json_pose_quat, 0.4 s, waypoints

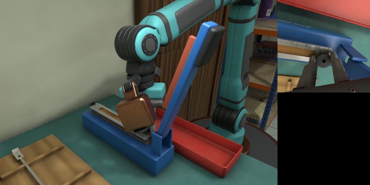R 684 94 105, -3 13 -99, -60 79 12, 26. Camera 990 464 442, -54 -72 -43, -80 61 0
{"arm": {"position": [0.684, 0.094, 0.105], "rotation": [0.008, -0.314, 0.947, 0.067], "gripper": 0.026}}

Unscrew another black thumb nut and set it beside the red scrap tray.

{"arm": {"position": [0.685, 0.093, 0.108], "rotation": [0.010, -0.321, 0.945, 0.069], "gripper": 0.016}}
